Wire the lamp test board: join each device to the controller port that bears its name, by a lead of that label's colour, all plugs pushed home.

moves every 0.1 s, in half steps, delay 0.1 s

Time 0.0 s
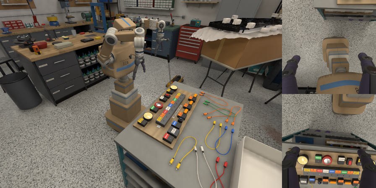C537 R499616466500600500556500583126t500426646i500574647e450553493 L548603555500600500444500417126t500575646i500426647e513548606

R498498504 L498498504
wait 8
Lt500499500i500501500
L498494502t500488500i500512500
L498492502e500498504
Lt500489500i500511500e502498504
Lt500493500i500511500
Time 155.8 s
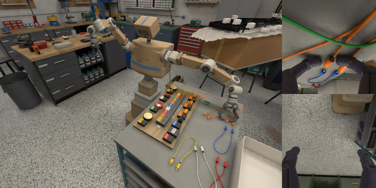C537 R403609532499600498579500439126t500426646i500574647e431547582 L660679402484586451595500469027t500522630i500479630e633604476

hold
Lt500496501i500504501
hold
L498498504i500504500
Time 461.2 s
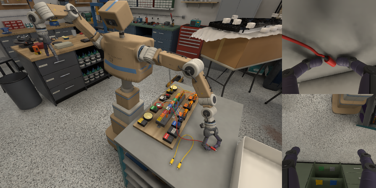C537 R346581468499600498579500438126t500426646i500574647e376520516 L608679348515585450596500528027t500522629i500479630e574575410

Lt500496501i500504501
Lt500497500i500505500
Li500505500
Lt500498500
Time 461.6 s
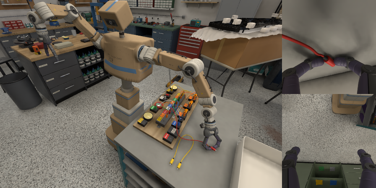C537 R346581468499600498579500438126t500426646i500574647e377520516 L608679348515585450596500528018t500518630i500483630e574575410

Lt500497501i500504501
Lt500501500i500500501
Lt500494497i500511494
Lt500487491i500521485
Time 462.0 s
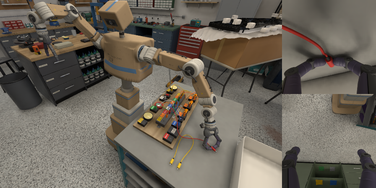C537 R346581468499600498579500438126t500426646i500574647e377520516 L608679348515585450596500528012t500516630i500487630e574575410

L498494504t500482487i500527478
L498476504500500502500t500482488i500524482
L498456502t500481489i500524484
L498442502t500485491i500520488
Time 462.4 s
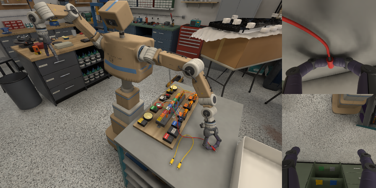C537 R346581468498600498579500438126t500426646i500574647e376520516 L608679349514586450596500528008t500515629i500490628e573574409

L498442504t500489493i500516491
L498462504t500492495i500513494
L500482502
hold
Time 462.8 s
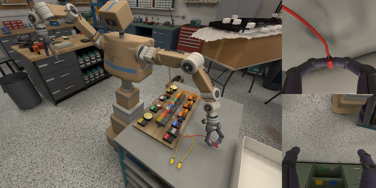C537 R346581468499600498579500438126t500426646i500574647e376520517 L608669348514585450596501528008t500514629i500490629e569566406

L500496504
hold
hold
L488472505505508487500
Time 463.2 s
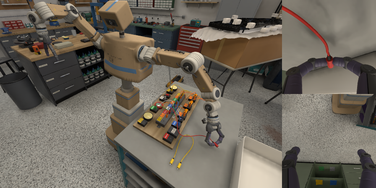C537 R346581468498600498579500438126t500426646i500574647e376520517 L608669349514586450596501528008t500514630i500490629e569566406

L479446506511516475500
L469426507516522464500t500490493i500514492
L465422510520526462500t500488492i500517490
L465422510526528459500t500486490i500520487
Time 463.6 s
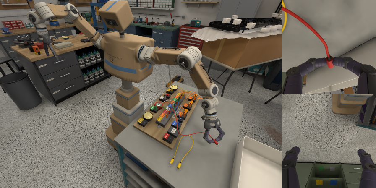C537 R346581468498600498579500438126t500426646i500574647e376520517 L605660349523586454597484518008t500514629i500490629e559556401

L465426510530530457500t500484489i500522485
L463434510530530459500t500482487i500525482
L459440510532528463500t500481485i500527479
L455446511534528462500e391486493
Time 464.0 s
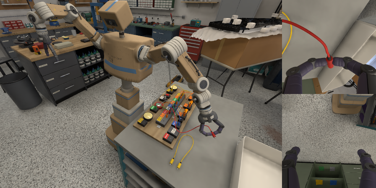C537 R346581468498600498579500438126t500426646i500574647e376519517 L597644351541584465587453489008t500514629i500490629e531544396

L449452511537528464500
L447460513537526466500
L443468514539524468500
L441476514541524468500
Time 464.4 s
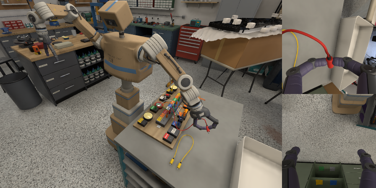C537 R346581468498600498579500438126t500426646i500574647e377520517 L588636353555580475571440463008t500514629i500489629e514543396

L439482514543524469500
L437488516544522473500t500482487i500526482
L435494517546522473500t500486490i500521487
L433500517548520475500t500489492i500516491
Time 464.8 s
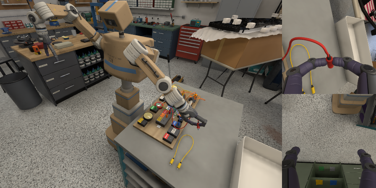C537 R346581468498600498579500438126t500426646i500574647e377519517 L576632356568572488549443434008t500514629i500489629e493550398

L431506515550518477500t500490493i500514492
L433516515550516479500t500491494i500513493
L437528516550516481500t500490493i500514492
L441544516552516483500t500491494i500512494
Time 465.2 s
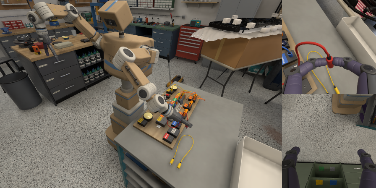C537 R346581468498600498579500438126t500426646i500574647e377519517 L560634359580560503528467410008t500514630i500490630e477564403

L449556511553514485500
L461574508551512485500
L475584507545508487500
L487576507529504493500
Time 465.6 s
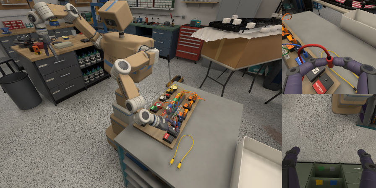C537 R346581468499600498579500438126t500426646i500574647e377519517 L551645361586549514518496402008t500514630i500490630e475577403

L494556505t500490493i500514493
L498530504t500491494i500512494
hold
hold
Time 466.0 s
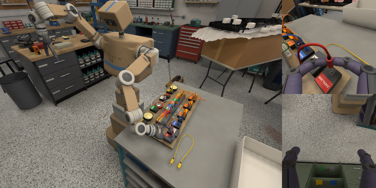C537 R346581468499600498579500438126t500426646i500574647e377519517 L549658362588543518516508402008t500514630i500490630e479590402

hold
hold
L498500502
L496506502
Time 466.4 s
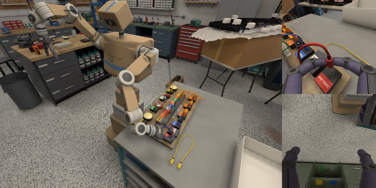C537 R346581468499600498579500438126t500426646i500574647e377519517 L549658362588544518516508402008t500514630i500490630e479589402

L496508502
L496508502
L496508504
L496508504
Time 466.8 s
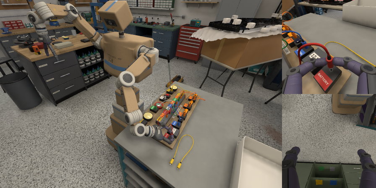C537 R346581468499600498579500438126t500426646i500574647e377519517 L548660362588544518516508402008t500514630i500490630e480591402

L498508502
L500506502
L502504502
L502502504
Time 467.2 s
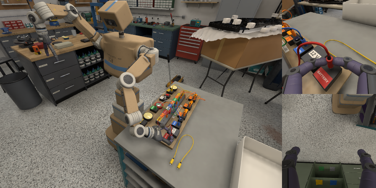C537 R346581468499600498579500438126t500426646i500574647e377519517 L548662362588544518516508402008t500514630i500490630e480592402

L500502504
L500502504
L500504504
L502506504t500489492i500515492
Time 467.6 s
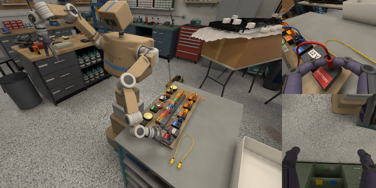C537 R346581468499600498579500438126t500426646i500574647e377519517 L548663362588544518516508402008t500514629i500490630e481593401

L502506504t500487490i500518489
L500508504t500485489i500521487
L500498502500500500500t500482487i500524483
Lt500482486i500526482
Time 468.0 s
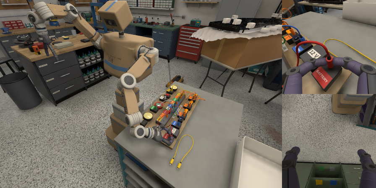C537 R346581468499600498579500438126t500426646i500574647e377519517 L548664362588544518516507402008t500514629i500490629e481594401

hold
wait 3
Lt500483487i500524484
L500500504t500486489i500519488
L500502504t500489492i500514492
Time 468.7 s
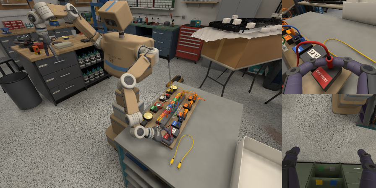C537 R346581468499600498579500438126t500426646i500574647e377519517 L548664362588544518516508402008t500514629i500490630e481594401

L500506504t500490493i500513493
L502510504t500488491i500516491
L502512504t500486490i500519489
L500514504t500484488i500522486
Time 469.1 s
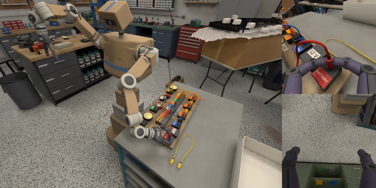C537 R346581469499600498579500438126t500426646i500574647e377519517 L548664362588543518517507402008t500514629i500489629e482594401

L500516504t500483487i500525483
L500518504t500482487i500528478
L500520504
L500522504
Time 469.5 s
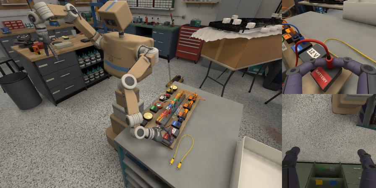C537 R346581469499600498579500438126t500426646i500574647e377519517 L548665362588544518517506402008t500514629i500490629e482595401

L500518504
L500522504
L500526504504502502500
L502500500502500500500
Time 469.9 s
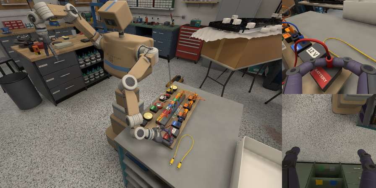C537 R346581469499600498579500438126t500426646i500574647e377520517 L548666362588543518517506402008t500513628i500489629e483596401

L500496502
L500496502500502500500
hold
hold
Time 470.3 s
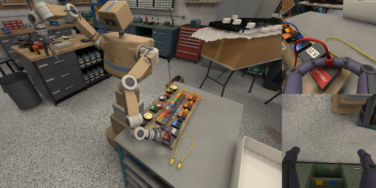C537 R346581468499600498579500438126t500426646i500574647e377520517 L548666362588543518517507402008t500513629i500489629e483596401

hold
L498498504502500502500t500487492i500521486
Lt500496498i500507497
Lt500501500i500499500
Lt500503500i500497500
